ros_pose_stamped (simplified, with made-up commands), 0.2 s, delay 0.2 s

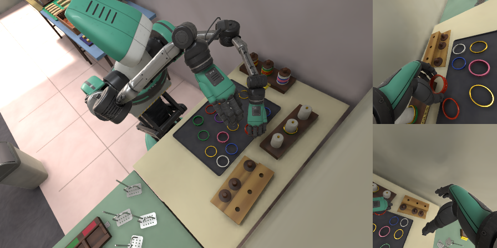R 586 -18 472, 0 0 -100, 99 -17 0, 96, tips 15 -12 123, 21 106 124, 4 106 125, -13 107 122, -28 104 102. L 593 143 97, 1 0 -100, -59 80 -1, 54, tips 15 -12 124, 21 -81 125, 4 -80 125, -13 -75 121, -27 -77 109. Base. Camera 816 -288 985, -46 26 -85, 73 66 -20
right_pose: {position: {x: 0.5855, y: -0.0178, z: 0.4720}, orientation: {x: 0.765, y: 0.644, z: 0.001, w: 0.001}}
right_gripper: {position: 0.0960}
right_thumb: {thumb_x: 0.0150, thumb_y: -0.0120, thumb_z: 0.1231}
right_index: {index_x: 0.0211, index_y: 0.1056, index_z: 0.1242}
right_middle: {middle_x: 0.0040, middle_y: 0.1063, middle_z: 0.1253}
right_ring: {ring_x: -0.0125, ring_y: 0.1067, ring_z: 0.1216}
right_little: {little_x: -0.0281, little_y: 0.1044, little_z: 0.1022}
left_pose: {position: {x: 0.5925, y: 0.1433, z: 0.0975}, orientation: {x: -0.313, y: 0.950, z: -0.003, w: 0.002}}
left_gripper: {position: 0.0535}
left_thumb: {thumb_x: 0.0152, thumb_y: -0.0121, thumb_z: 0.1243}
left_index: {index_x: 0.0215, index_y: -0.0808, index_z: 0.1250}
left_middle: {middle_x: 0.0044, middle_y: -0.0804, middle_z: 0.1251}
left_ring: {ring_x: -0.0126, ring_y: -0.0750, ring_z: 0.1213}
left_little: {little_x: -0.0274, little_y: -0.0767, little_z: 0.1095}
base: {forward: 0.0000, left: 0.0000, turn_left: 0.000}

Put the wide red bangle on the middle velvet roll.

right_pose: {position: {x: 0.5860, y: -0.0176, z: 0.4716}, orientation: {x: 0.765, y: 0.644, z: 0.001, w: 0.001}}
left_pose: {position: {x: 0.6593, y: 0.2091, z: 0.1378}, orientation: {x: -0.380, y: 0.925, z: -0.003, w: 0.001}}
left_gripper: {position: 0.0381}
left_thumb: {thumb_x: 0.0154, thumb_y: -0.0172, thumb_z: 0.1240}
left_index: {index_x: 0.0205, index_y: -0.0770, index_z: 0.1251}
left_middle: {middle_x: 0.0044, middle_y: -0.0767, middle_z: 0.1254}
left_ring: {ring_x: -0.0128, ring_y: -0.0740, ring_z: 0.1213}
left_little: {little_x: -0.0273, little_y: -0.0766, little_z: 0.1095}
base: {forward: -0.0001, left: 0.0002, turn_left: 0.000}
